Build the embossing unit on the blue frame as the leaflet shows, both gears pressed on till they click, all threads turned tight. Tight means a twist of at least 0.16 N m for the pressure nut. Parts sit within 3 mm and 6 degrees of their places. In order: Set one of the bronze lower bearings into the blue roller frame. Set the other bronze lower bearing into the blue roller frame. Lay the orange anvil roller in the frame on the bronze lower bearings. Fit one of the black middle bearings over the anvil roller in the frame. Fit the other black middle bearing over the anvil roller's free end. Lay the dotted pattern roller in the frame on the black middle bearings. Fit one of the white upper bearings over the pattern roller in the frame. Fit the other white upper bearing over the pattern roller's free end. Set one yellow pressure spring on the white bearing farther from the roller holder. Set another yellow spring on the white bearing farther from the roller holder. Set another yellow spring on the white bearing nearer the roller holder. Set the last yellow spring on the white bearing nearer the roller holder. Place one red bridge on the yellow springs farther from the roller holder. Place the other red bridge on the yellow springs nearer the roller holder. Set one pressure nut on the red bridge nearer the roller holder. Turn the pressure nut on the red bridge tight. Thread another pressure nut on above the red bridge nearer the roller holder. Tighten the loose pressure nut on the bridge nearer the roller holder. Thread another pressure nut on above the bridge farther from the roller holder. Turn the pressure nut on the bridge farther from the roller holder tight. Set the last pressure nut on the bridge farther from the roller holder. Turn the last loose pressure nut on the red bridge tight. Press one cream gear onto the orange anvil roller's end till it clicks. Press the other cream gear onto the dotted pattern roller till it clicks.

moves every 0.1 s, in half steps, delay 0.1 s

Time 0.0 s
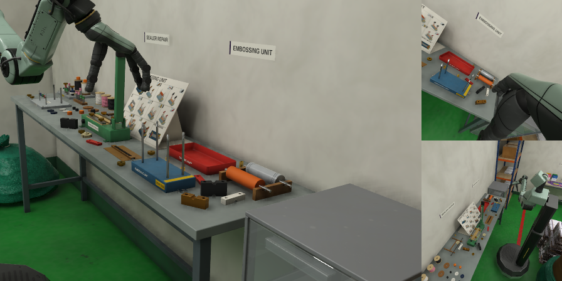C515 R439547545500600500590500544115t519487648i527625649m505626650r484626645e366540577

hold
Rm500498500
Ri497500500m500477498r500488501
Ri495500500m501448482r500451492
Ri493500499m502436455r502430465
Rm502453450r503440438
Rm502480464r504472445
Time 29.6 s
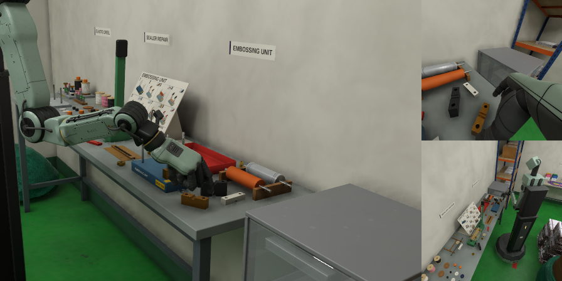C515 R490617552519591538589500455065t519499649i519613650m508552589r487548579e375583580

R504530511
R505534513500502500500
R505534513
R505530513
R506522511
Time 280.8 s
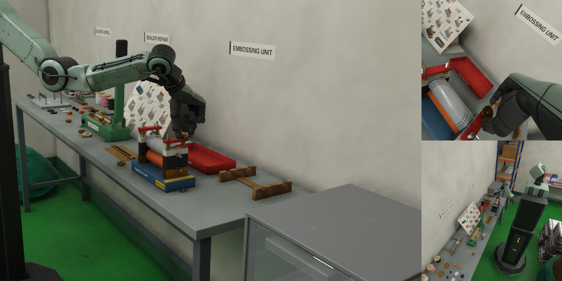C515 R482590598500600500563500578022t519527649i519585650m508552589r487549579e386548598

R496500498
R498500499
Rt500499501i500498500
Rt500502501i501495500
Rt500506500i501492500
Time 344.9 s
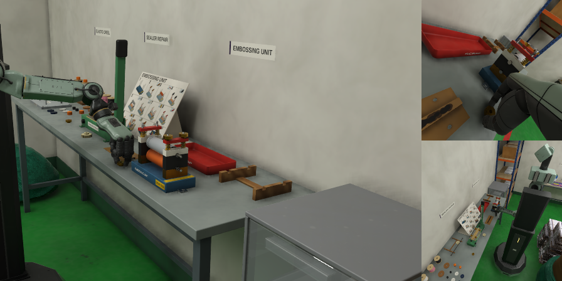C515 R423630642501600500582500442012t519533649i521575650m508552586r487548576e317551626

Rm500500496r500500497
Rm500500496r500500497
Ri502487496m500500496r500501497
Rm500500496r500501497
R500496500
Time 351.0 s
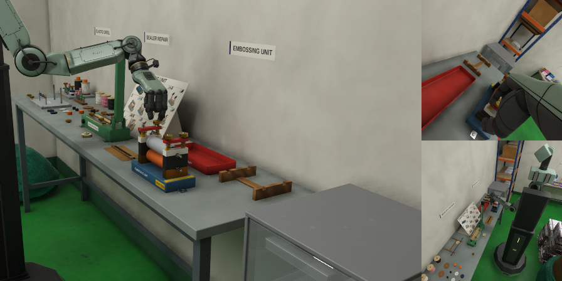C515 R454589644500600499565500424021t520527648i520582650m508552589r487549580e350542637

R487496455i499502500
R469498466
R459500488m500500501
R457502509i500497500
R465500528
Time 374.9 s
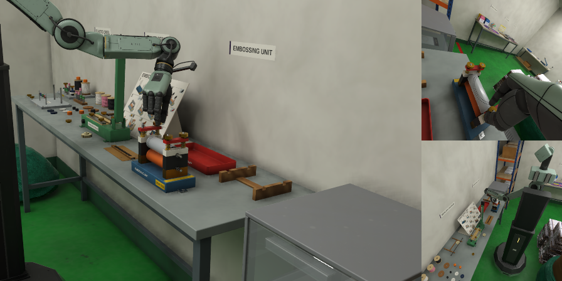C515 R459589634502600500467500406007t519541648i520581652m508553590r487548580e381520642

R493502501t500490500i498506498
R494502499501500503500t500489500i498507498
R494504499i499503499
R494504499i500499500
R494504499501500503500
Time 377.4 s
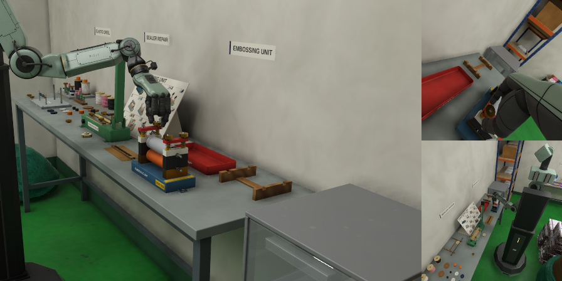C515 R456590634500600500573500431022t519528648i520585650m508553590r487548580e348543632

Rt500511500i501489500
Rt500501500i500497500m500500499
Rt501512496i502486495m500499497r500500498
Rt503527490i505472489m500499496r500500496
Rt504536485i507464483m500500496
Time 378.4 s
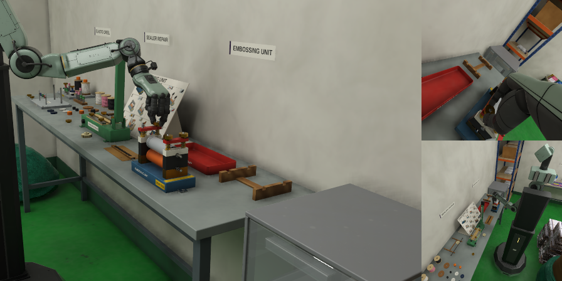C515 R456590634500600500572500431009t520536648i521577650m508553582r487548574e348543632

Rm500500496r500501497
R501500503500512500500
R501500503500542500500m500501497r500501497
R502500501500566500500
R500500500500576500500m500501498r500501498
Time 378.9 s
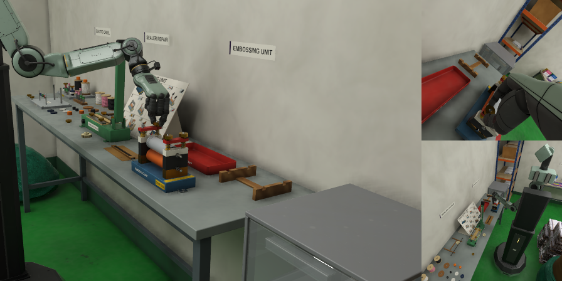C515 R456590634500600500561500421009t518536648i521576650m509553577r487550570e351542634

R498500499499580502500
R496498498499578502500t514536485i505464484r499502499
R496498500499574502500t516532488i504468486
R493498501499552502500t509515496i500486495r500501500
Rt502500500i499501500r501499501
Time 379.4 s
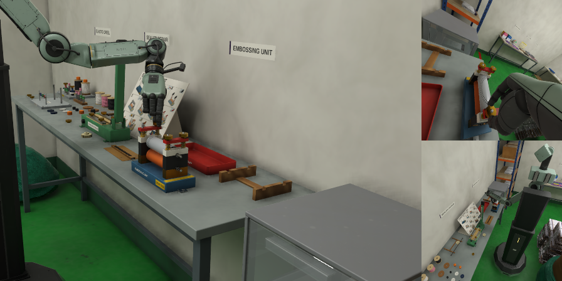C515 R457590634501600500494500400007t507538646i524574649m509554575r486552567e371529641

R494498504501506503500t503499500i499502500
R496498505501502503500
Rt502499500i500499499
R499500502t501498500i500499499
Rt502493501i499503500m500499502r500499501
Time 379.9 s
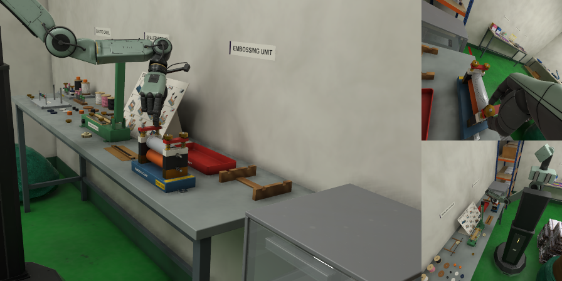C515 R456590634500600500484500401012t509536646i523579650m509554575r487551568e374526642

Rt506492502i498506500m500499507r500498506
Rt507493502i497507500r500499506
R499500497t507497501m499500507r500499507
R499500497i499501500m499500507r500500506
Rt503500500i500498500m500500506
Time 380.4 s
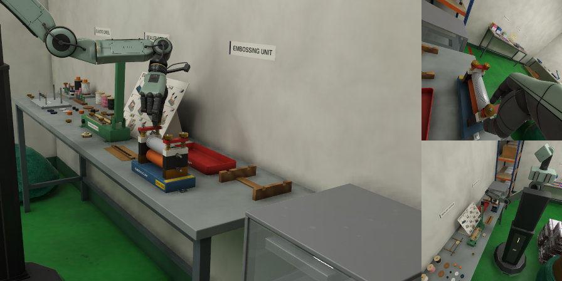C515 R456590634500600500484500401023t516528648i520587650m508553583r487549575e374526642

R500498500m500499504
Rm500500502r500500501
hold
hold
R500478504502496501500m500500501
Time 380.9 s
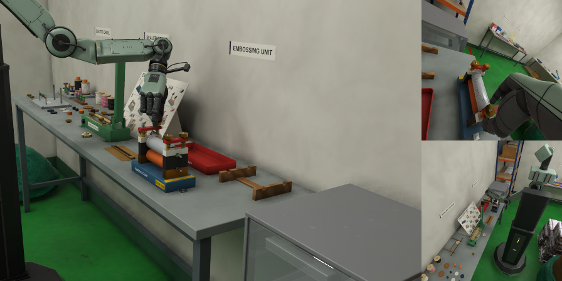C515 R456589634500600500484500401022t519528648i520585650m508552589r487549579e374526641

R499458513503492499500
R495454526505484498500
R487460538510474498500
R480472544512468499500
R475484546513466501500
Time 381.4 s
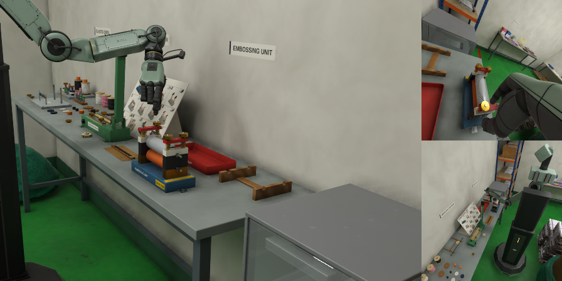C515 R454579641501600506500506400022t519528648i520585650m508552589r487549579e369530642

R470494548513464501500
R464498545511464500500
R460498546511464500500
R457494542511464500500
R454490539511464500500
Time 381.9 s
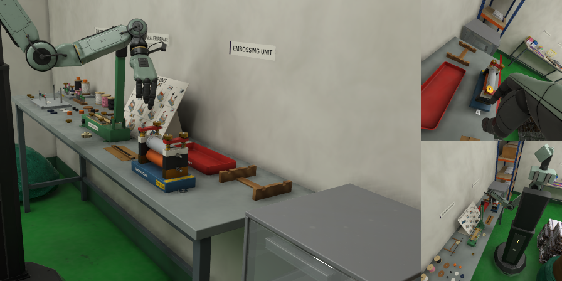C515 R444578654496599516534516407022t519528648i520585650m508552589r487549579e356538641

R453490536509466500500
R451488535507464499500
R450484533508464497500
R449482530506464496500
R446480528505464498500
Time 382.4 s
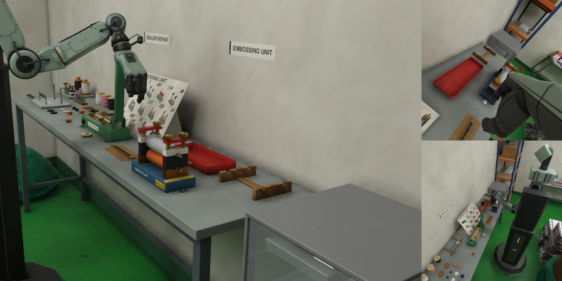C515 R431574664492597521564521426022t519528648i520585650m508552589r487549579e342545638

R445478526506464496500
R444478523504464495500
R446478522503464497500
R454478525502464496500
R460484530501462498500
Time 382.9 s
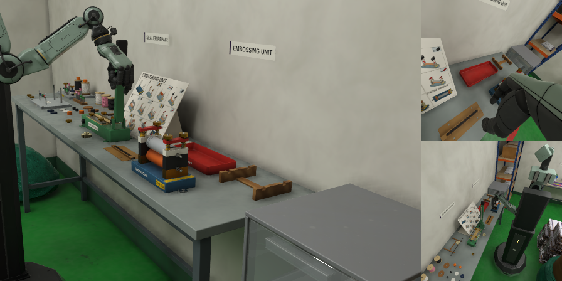C515 R415567671489597520586520453022t519528648i520585650m508552589r487549579e329549634

R467490535500464500500
R470492537498464499500
R469490534498462499500
R469490534498462499500
R469490534499464497500
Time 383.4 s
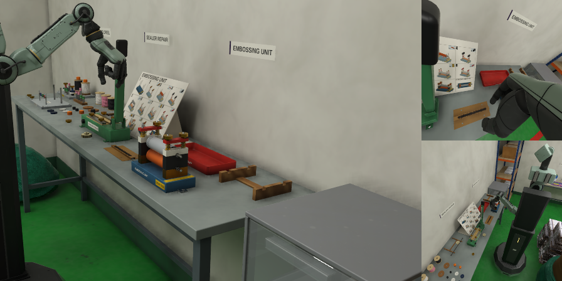C515 R406564681484598513598518487022t519528648i520585650m508552589r487549579e324550632

R468490532499464497500
R466490531499464497500
R466490531498464495500
R466488531498464495500
R467488529498464495500
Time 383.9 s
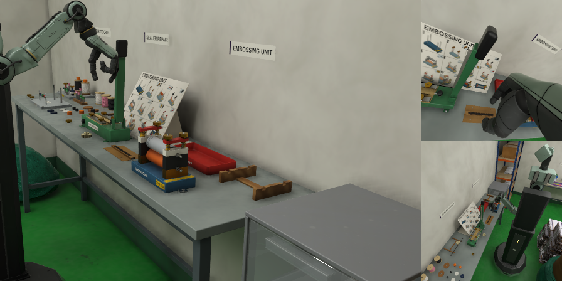C515 R397561689485599505597513521022t519528648i520585650m508552589r487549579e321550632

R466488527499464493500
R467488525499464493500
R465488524499464493500
R465488524499464493500
R465488524499466493500
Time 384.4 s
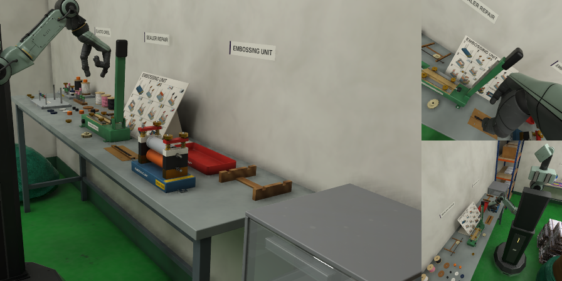C515 R387558696492600499584507553022t519528648i520585650m508552589r487549579e319551631

R471488520501470494500
R478490514501476494500
R488496508
R497500503500496500500
R500500500
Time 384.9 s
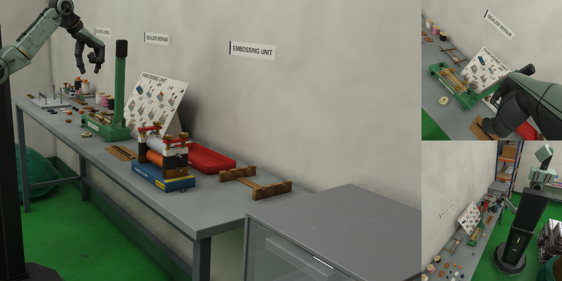C515 R382556700498600497572504570022t519528648i520585650m508552589r487549579e317551630

hold
hold
B494500499
B484500499
B473500500
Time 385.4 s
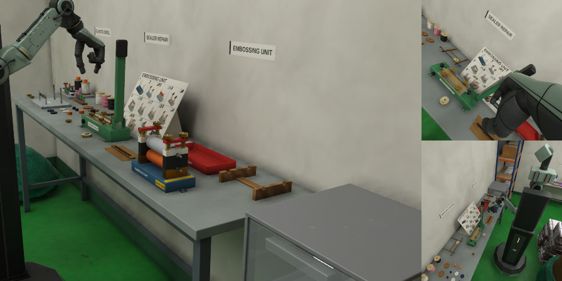C515 R381556701497600498571504570022t519528648i520585650m508552589r487549579e317551631

B464500500
B455500500
B449500500
B445500500
B444500500
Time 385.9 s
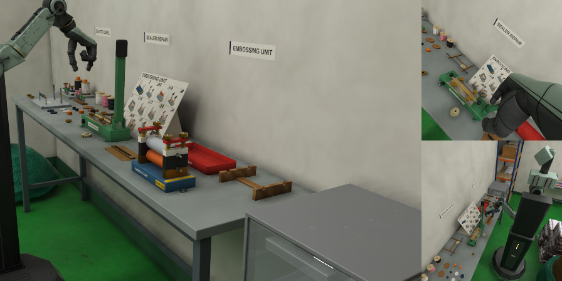C515 R368556721497600497571504570022t519528648i520585650m508552589r487549579e305551648

B444500500
B447500500
B452500500
B459500500
R502500496 B468500500
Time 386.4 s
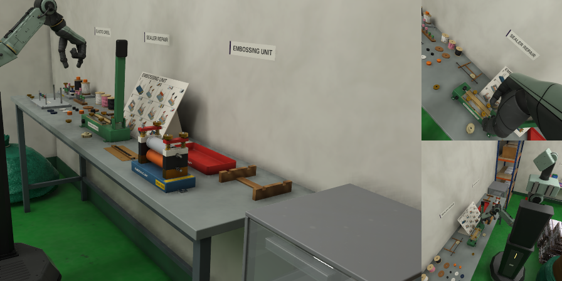C515 R351556745498600497571504570022t519528648i520585650m508552589r487549579e288551673

B478500500
B489500500
hold
hold
hold
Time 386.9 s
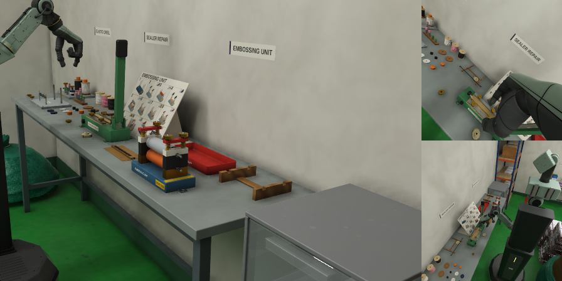C515 R347556752498600497571504570022t519528648i520585650m508552589r487549579e282551682

hold
hold
hold
R501506498e500506500
R501516498e500516500
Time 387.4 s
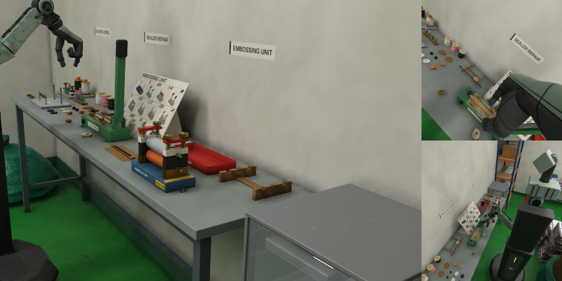C515 R347556752498600497571504570022t519528648i520585650m508552589r487549579e282551681

R500526500e500528500
R500536500e500536500
R500544500e499540497
R500552500e494542495
R500548500e497542497
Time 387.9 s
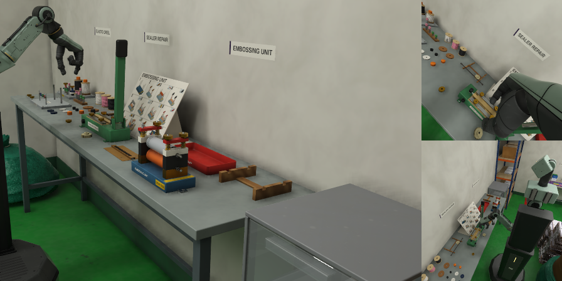C515 R347566752497600497571504570022t519528648i520585650m508552589r487549579e282559681

R500542500e498542499
R500540500e500540500
R500538500e502540501
R500538500e502540501
R500540500e500540500
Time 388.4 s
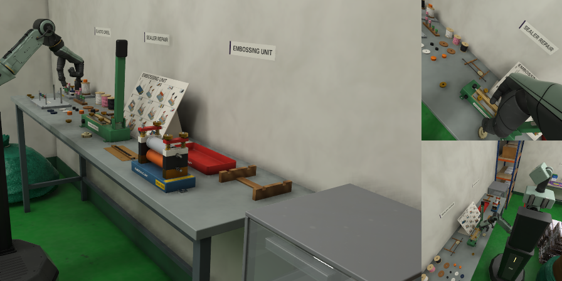C515 R347578752497600497571504570022t519528648i520585650m508552589r487549579e281570680

R500538500e500540500
R500540500e500540500
R500538500e502540501
R498538499e500540500
R500538500e500540500
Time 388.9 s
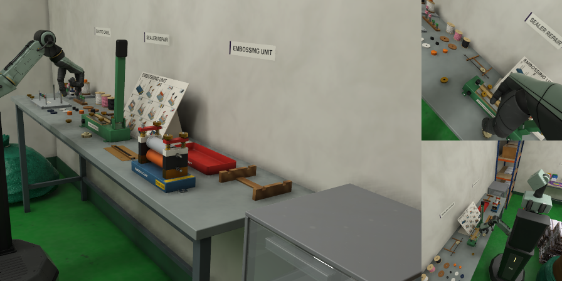C515 R347589752497600497571504570022t519528648i520585650m508552589r487549579e281581681

R500540500e500540500
R500540500e500540500
R500540500e500540500
R500540500e500540500
R500538500e500540500
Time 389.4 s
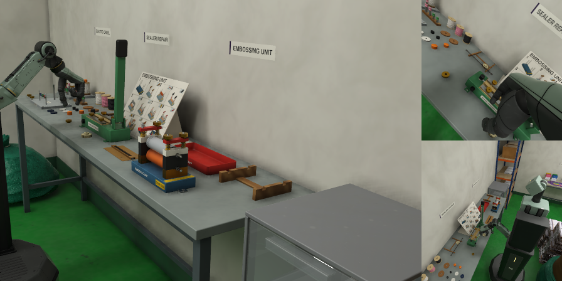C515 R347600752497600497571504570022t519528648i520585650m508552589r487549579e281592680

R500536500e502540501
R500530500e505540504
R500520500e506532507
R500510500e503516503
hold
